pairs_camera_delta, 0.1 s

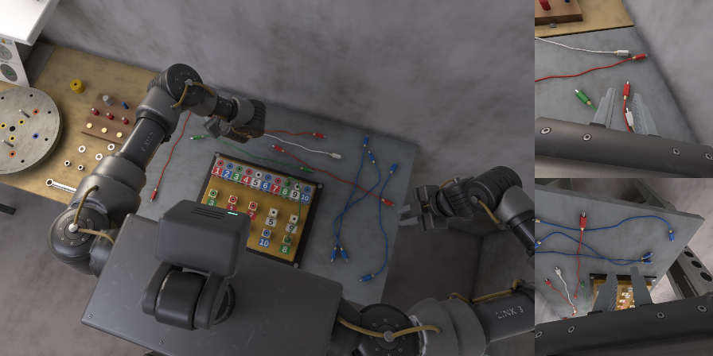R 370 106 1051, -36 31 88, 8 95 -30, 21. L -181 -205 1275, -45 -31 84, 75 -64 17, 26. Base. Camera 1238, -4 -30 -95

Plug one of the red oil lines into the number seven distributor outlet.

R: position x=+34 y=-8 z=-4 rotation rx=+0.4 ry=+3.7 rz=-3.3 | L: position x=+8 y=-1 z=+20 rotation rx=+3.9 ry=-3.5 rz=+0.9 | base forward=+0 left=+0 turn_left=+0.0
